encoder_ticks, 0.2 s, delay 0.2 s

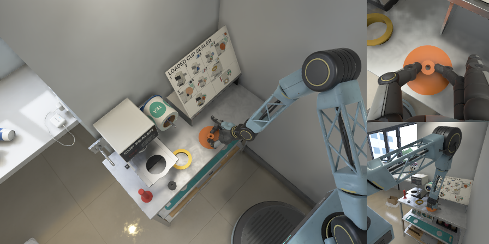R joints 30 58 20 121 -30 -26 67, 715 -27 38, 56 30 -77, 49 -87 3, 28, tips 0 -27 175, 30 103 173, 0 25 177, -30 109 169. Torso joints 636. Base. Camera 361 377 1281, 38 -25 -89, -65 -75 -7
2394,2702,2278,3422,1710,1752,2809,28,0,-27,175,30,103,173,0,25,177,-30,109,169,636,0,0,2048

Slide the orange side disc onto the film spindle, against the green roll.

2347,2669,2235,3476,1704,1609,2692,13,0,5,160,30,107,171,0,-23,149,-30,96,176,636,0,0,2048
